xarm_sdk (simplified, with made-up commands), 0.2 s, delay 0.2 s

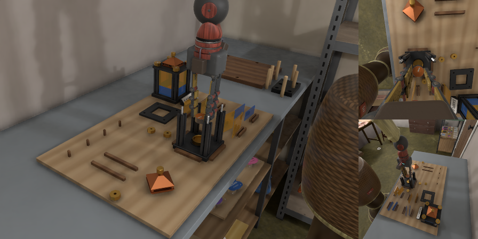R 435 243 128, 0 0 -100, 99 15 0, 34. Camera -21 871 546, 56 -66 -50, -74 -67 5
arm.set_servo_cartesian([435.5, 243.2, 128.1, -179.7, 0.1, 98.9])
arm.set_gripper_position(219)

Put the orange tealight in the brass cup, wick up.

arm.set_servo_cartesian([434.1, 242.3, 84.9, -179.8, 0.1, 98.9])
arm.set_gripper_position(202)
